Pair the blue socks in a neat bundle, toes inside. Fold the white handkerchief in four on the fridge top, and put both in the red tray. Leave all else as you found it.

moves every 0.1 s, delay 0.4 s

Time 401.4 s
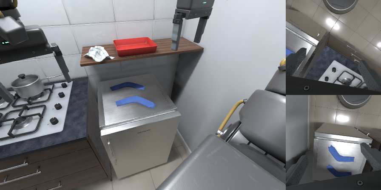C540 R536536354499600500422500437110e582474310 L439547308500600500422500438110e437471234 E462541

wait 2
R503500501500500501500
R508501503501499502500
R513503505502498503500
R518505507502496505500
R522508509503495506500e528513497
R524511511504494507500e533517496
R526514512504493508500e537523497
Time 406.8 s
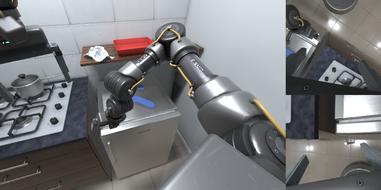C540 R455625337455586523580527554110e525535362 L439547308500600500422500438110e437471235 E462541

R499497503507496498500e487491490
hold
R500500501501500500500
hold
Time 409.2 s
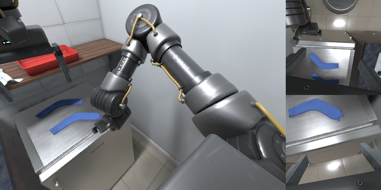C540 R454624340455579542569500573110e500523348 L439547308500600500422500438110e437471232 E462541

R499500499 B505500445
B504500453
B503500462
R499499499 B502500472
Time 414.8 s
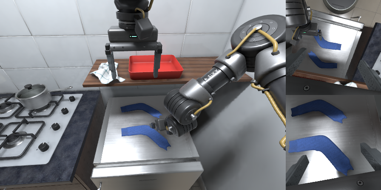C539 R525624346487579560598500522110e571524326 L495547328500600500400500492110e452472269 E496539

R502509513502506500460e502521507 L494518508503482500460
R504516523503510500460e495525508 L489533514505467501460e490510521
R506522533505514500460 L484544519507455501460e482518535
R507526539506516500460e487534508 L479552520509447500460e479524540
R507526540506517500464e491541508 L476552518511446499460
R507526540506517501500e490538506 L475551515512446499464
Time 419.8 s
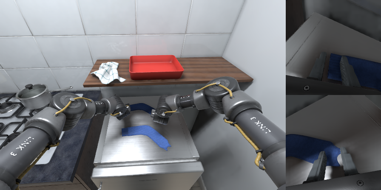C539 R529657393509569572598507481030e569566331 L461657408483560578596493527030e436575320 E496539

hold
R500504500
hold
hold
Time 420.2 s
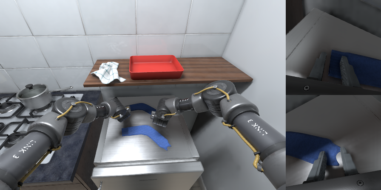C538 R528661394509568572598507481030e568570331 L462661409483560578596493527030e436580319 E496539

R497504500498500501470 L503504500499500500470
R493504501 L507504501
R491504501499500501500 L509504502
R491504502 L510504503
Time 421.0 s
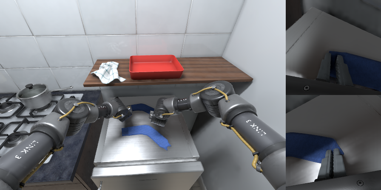C538 R526661394509569572598507481002e567570331 L464660409483560578596493527005e438580319 E496539

R503479488498501497500 L505480491497501503500
R506468481497502496500 L507469485497502504500
R508463471496502497500 L510463477496502503500
R511463463495503498500e509472503 L511463470494503502500
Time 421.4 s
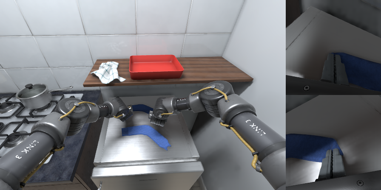C539 R526660393510570571598506480002e566570331 L465660408482561578596494527002e439580318 E496539

R512470459494503500500e507470501 L513469465492503500500
R512477457493504502500e501463500 L514476463491503497500
R512485457492504504500e500461499 L514484461490504495500
R511491459492503505500e501465498 L512490463489504495500
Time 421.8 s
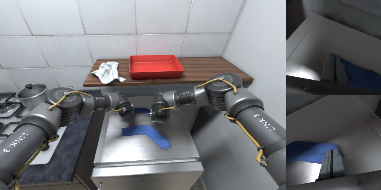C539 R528648383514572568598502479002e569563332 L468648401482563575597499524002e435571321 E496539

R510495461492503505500e507475497 L510496465490503495500
R509499464493503504500e508488498 L508502469491502495500
R505507469495502503500e503501500 L504511473493502497500
R500513474497501502500e497507501 L499517477496501498500
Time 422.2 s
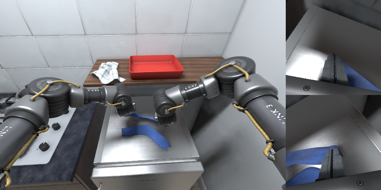C539 R533640366513579560597504474002e571549332 L474639386489573568598497519002e429561321 E496539

R495522476e485511502 L494524479
R492526478e473511502 L492526480
R491527480e469515502 L492525482
R493527481e475520500 L493525483
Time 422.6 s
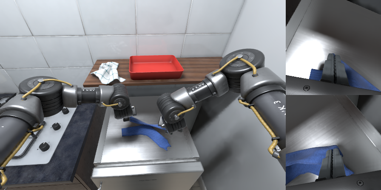C539 R535641353510584553595507471002e573544331 L476641374495580560598494517002e424560321 E496539

R494524484 L495522486
R496521487 L496520488
R497514491 L497513492
R498510494 L498509494
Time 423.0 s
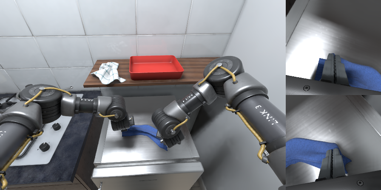C539 R533652344510584553595507471002e564550332 L474652366496581559598493517002e422567320 E496539

R499504497
hold
L500500500
R500500500
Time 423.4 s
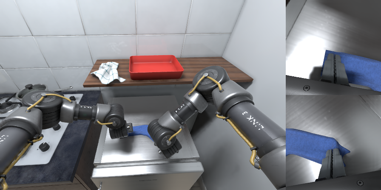C539 R531659339510584553595507471002e557557331 L472658362496581559598493517002e420572319 E496539

hold
R500500499499500501536 L499500499499502500536
R501500499499500502500 L499500499498504500500
R504500498499500503500 L498500500497507499500
R505500497498500504500 L497500499495511497500
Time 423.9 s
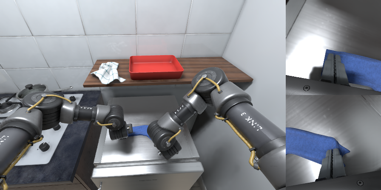C539 R531659339510584553595507471002e556558331 L472659361496581559598493517002e419573319 E496539

R506500497498500504500 L495500499493515496500
R506500497498500504500 L495500498493517496500
R505503497498500504500 L496502498494515497500
R503506498 L497505499495511497500
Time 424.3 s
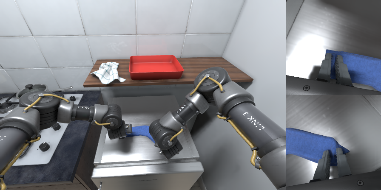C539 R531659339509585552595508470015e559558332 L472659361498582558599493513011e417572318 E496539

R502508499499500502500 L499507500497507498500
R501507500 L499507500
Re506507499 L500505499
hold
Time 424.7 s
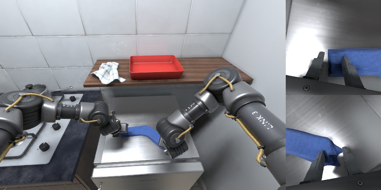C539 R534659337504587549595512470038e568558332 L470659361513586549599489494038e405570316 E496539

L500504500499500500500
R500504500
hold
R499504500500500500462 L500504500499500500462
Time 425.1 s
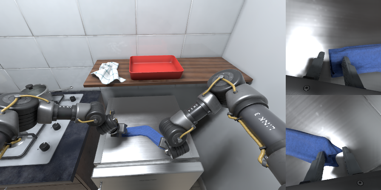C538 R534661338503587549594514470038e571560332 L469661361519587545598486486038e403571315 E496539

R496504501 L504504499e504499502
R490504503 L508504498e508500503
R488503505 L512504498e509502503
R491503503 L512503499e507504502
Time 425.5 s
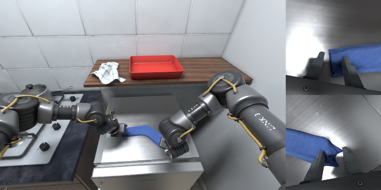C538 R534661338503587549594514470038e571561332 L469661361519587545598487486038e403571315 E496539

R495503502 L506503500e504503501
R497503502 Le503501501
R496498503
R494492505499499500500
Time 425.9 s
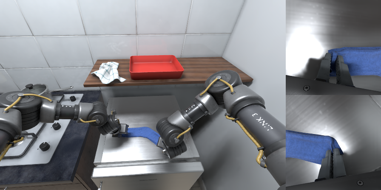C538 R532661338503587549594514470003e568561332 L471661360518587545598487485013e406570316 E496539

R491483508499498500500
R487476512500497500500
R481475516500495500500
R477479520500494499500
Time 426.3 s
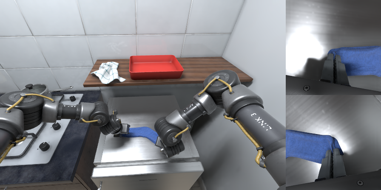C538 R530661339503587549594514470003e567560332 L473661360519587545598486486003e406570316 E496539

R473486524500494501500
R472494526501493503500
R473504525501493506500
R475511523501494507500
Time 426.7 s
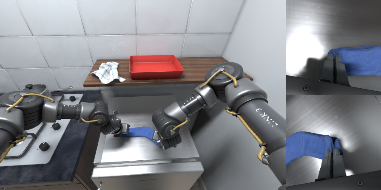C539 R525653343501587549596514474003e566553332 L473661360519587545598486486003e406570316 E496539

R480516519501496507500e505515500
R485518513501497505500e502516500
R491516507501498503500e502515500
R496512503e501511500
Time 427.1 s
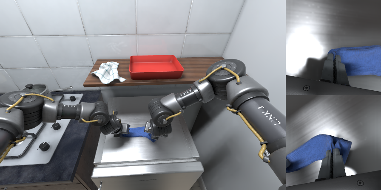C539 R515649351495587549597516482003e566552332 L474661360519587545598486486003e407570316 E496539

R499506501500500501500
R500502501
hold
hold
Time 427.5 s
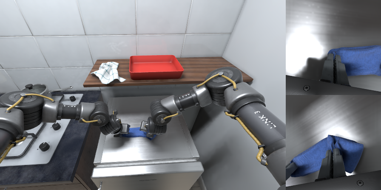C539 R507656358485586549596523487003e567559332 L474661360519587545598486486003e407570316 E496539

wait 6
R499500501500500500517
R497500502
R494499503
R492496504
R494487503
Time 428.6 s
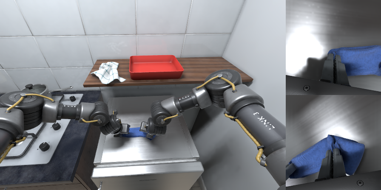C539 R507658359485586549596524487003e567560332 L473661360519587545598486486003e406570316 E496539

R499479502 L500502500500500500500
R512472497500498499500 L502498500
R526469492501495497500 L505492500500501500500
R544472487501491494500e540470495 L511481500500503501500
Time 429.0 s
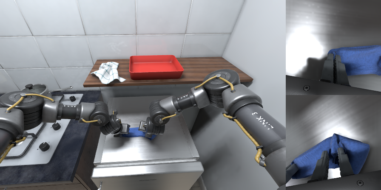C539 R505657360485586549596524487020e565560332 L473661360519587545598486486003e406570316 E496539

R557478483502487492500e551471491 L517472500500505501500
R566482481502485491500e561477486 L522469499500507500500
R569484481502484491500e567482480 L526472499500508500500
R566486481501485491500e570490474 L531476499500510500500
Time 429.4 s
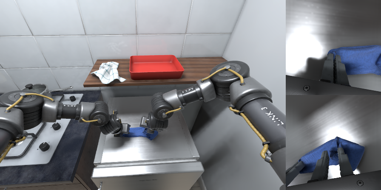C539 R509646358485586549597523490020e571551332 L474660360520587544598486485003e407569316 E496539

R561487483501486491500e570501469 L536481500500511500500
R547490487501489493500 L538488499499513499500
R532493491501493495500 L539494499499513498500
R515496496 L538501500498513496500
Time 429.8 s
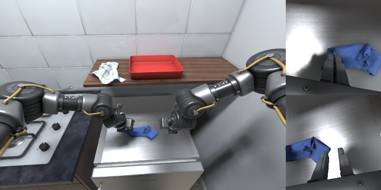C539 R534638352485586549599511511020e594541327 L482649360523587543596486476003e411562318 E496539

R504499499500499499500 L537509500498512494500
L533515499497510494500
L530518499498508495500
L523520499498505496500
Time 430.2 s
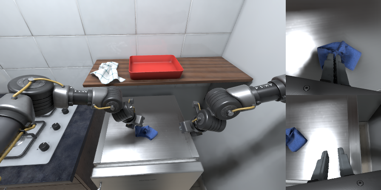C539 R553634346486586548596501526020e616541316 L497643360531588537591485460003e419559321 E496539

L517521499499503497500
L508516499
L503511500
L501505500500500499500
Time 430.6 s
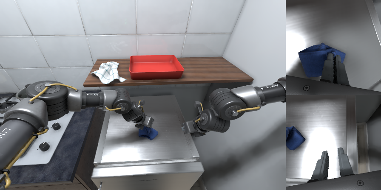C539 R555633346486587548596500527020e619541314 L512648359542586529583477449003e428565321 E496539

L500502500
hold
hold
hold
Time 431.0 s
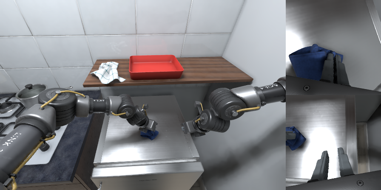C539 R555633346486587548596500527020e618541314 L516655359545585527581474447003e432571320 E496539

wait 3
L500500501
L500500503
L500500505
L500501506
L501501506
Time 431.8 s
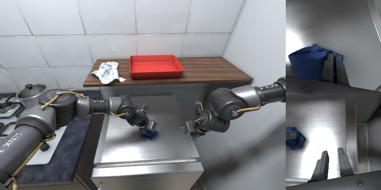C539 R555633346486587548596500527020e619541314 L516655359545585526580474447003e431571320 E496539

L501500504
hold
L500500501
hold
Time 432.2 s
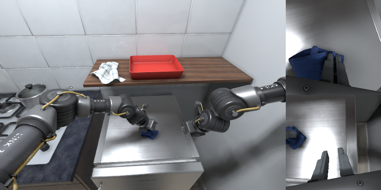C539 R555633346486587548596500527020e619541314 L516656361545585526580474447003e432571320 E496539

hold
hold
L501499499500501500517
L503499498500502500500
L506498496500505500500
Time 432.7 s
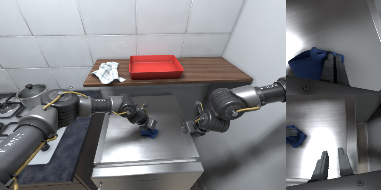C539 R555633346486587548596500527020e619541314 L516656362545585526580474447003e433572320 E496539

R499500500 L508495495500507500500e505492501
R494501502 L509488495500510500500
R487502504500501500500 L506480496500512500500
R477504508500502500500 L494472495501510500500
R467506511500502500500 L480467493503505501500
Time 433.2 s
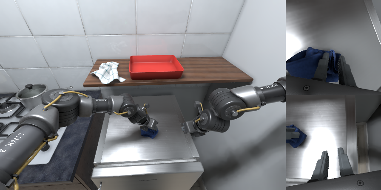C539 R555633346486587548596500527020e619541314 L518655362546585525579474444020e434571320 E496539

R461508512500503499500 L461468488505497502500
R458509512500503499500 L447471482508491503500
R458508513500503500500e448503519 L439474479510487503500
R458508513500503500500 L436475477510485503500e446475486
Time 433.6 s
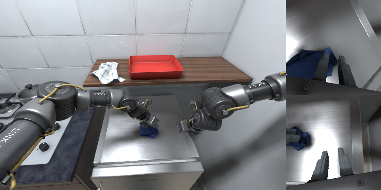C539 R550634348487586548597501526020e612541318 L519648360549585519570474433020e433565321 E496539

R459508513500503500500 L435475476510484503500e452473484
R460508513501503500500 L435475476510484504500
R461508512500503500500 L436473478510485504500
R464507511500503500500 L440469482509486503500
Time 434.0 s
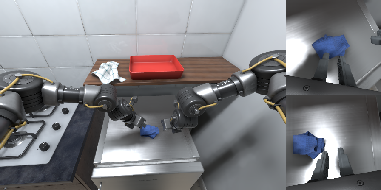C539 R532638353489587548598500521020e593543327 L497634352542584535579485440020e414554319 E496539

R472505508 L448461487507488502500e475458479
R482504505501501500500 L457452494505490501500
R492502503 L466444500503492501500
L472440503501494501500
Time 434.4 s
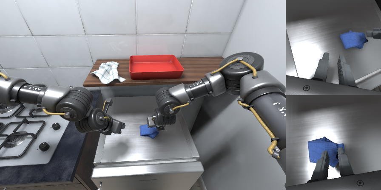C539 R515642358492587549599500517020e574546331 L471623343529579554590496457020e396544312 E496539

R501499500500500501500 L479437506500498501500
L486437508498501501500e480462463
L494436511497505501500e488466467
L502436513495508502500
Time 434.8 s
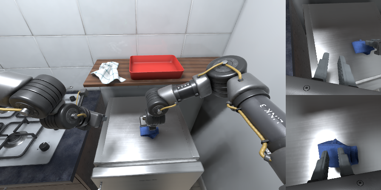C539 R508643360493587549599499515020e564549332 L456607340522575562594500467020e386527302 E496539

L508442516494510503500
L512453520494510503500
L518472528495510504500
L523489535495510505500
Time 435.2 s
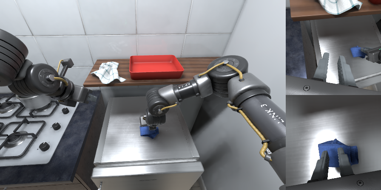C539 R508643360492587549599500516020e565549332 L450578344522577560594500465020e378511287 E496539

L527501540495510506500
L529506542495510506500e549497529
L529508541495509506500
R500500500 L526507537496508506500
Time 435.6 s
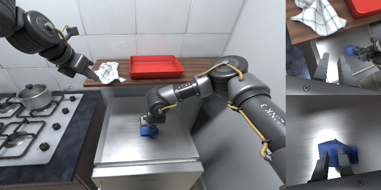C539 R508643361492587549599500515020e565549332 L454562351526582551589501454020e383503286 E496539

L520506528497506504500
L513504519498504503500
L505503510499502501500
L501500503
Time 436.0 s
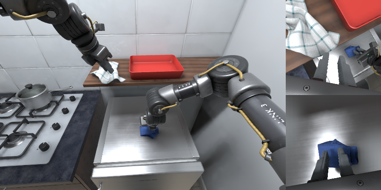C539 R508643360492587549599500515020e565548331 L465563368525588540581504441020e402502297 E496539

hold
L500499499501500500500
hold
L500500500
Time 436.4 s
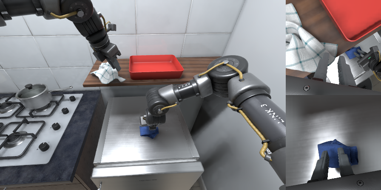C539 R508643360492587549599500516020e565548332 L471565377524591535576505436020e415503303 E496539

R501502500 L500500500500500500505
R501507501 L500501500
R501515501 L501502501
R501523502 L501504501
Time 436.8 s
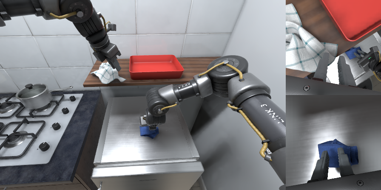C539 R508643361492587549599500516020e565549332 L471565377524590535576505436020e415503303 E496539

R501527501 L502505502
R501526501e497517500 L502505502
R503521500 L502505502
R507514498 L502505501500499500500
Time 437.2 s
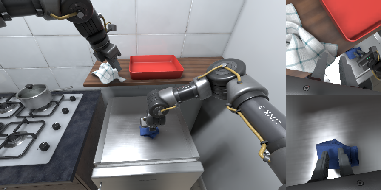C539 R509647361492587549599500515020e565551332 L471565377524590535576505435025e415503304 E496539

R517508494500501500500 L502506501
R531504490500502500500 L502505501
R543502487500502500500 L502505502
R550501485500503500500 L503505502
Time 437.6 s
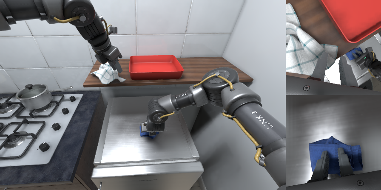C539 R510657361492587549599500515020e564558332 L472568378524590535576505436025e415504304 E496539

R553501484500503500500 L503505502
R554501484500503499500e555507488 L502505502
R553501484499503499500e555506485 L502505502
R550501485499503500500e551502482 L502505502
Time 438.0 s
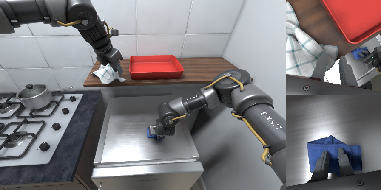C539 R523659357493586550599500513020e574559332 L472570378523590535577505436025e416506305 E496539

R543497488 L502505502500499500500
R530491491500501500500 L502505502
R517481495500501499500e521493491 L502505502
R506470498e509486495 L501505502
